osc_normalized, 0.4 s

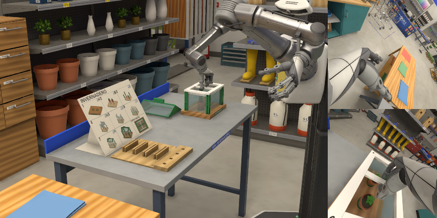R 467 -487 147, -2 -3 -100, -52 -85 3, 10, tips 17 32 122, 19 70 123, 7 47 72, -11 45 63. L 283 545 467, 93 3 -36, 19 -88 43, 104, tips 9 10 133, 25 -112 135, 6 -113 135, -11 -113 131. Base. Camera 545 2024 865, 6 -94 -32, -100 -7 -1

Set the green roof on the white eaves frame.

[0.000, 0.003, 0.172, 0.000, 0.000, 0.000, 0.76, -0.004, -0.010, 0.000, -0.002, 0.006, 0.000, 0.000, 0.000, 0.033, 0.000, -0.004, 0.029, 0.000, 0.000, 0.000, 0.000, 0.000, 0.000, -1.00, 0.000, 0.000, 0.000, 0.000, 0.000, 0.000, 0.000, 0.000, 0.000, 0.000, 0.000, 0.000, 0.000, 0.000, 0.000]
